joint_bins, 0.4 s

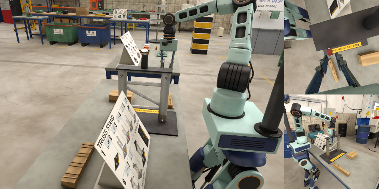R joints 112 42 79 106 -39 73 -111, 279 -351 298, 0 10 -100, 100 -1 0, 30. Torso joints 391. Base. Camera 322 783 671, 7 -90 -42, -99 -10 4

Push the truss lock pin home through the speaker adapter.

150 135 142 135 131 115 118 0 128 128 128 128
